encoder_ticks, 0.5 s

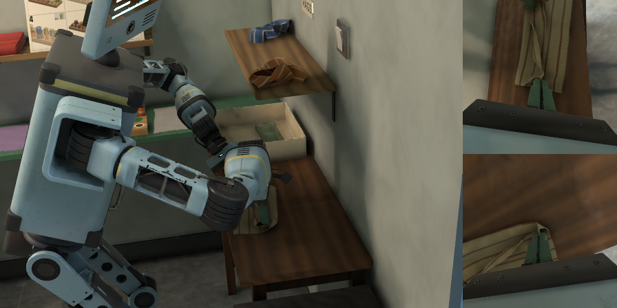R joints 91 30 -87 104 -117 86 89, 469 -111 36, 11 -3 -99, -25 -97 0, 2. L joints 87 51 -98 124 -152 39 -17, 438 100 39, 44 -54 -72, -77 19 -61, 2. Torso joints 433. Base. Camera 252 -1578 994, 8 89 -45, 99 -13 -8
3085,2388,1057,3231,712,3030,3063,2,3033,2634,928,3459,320,2496,1855,2,433,0,0,2048

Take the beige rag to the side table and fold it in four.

3105,2395,1060,3241,707,3033,3028,2,3039,2623,972,3454,394,2544,1938,4,433,0,0,2048
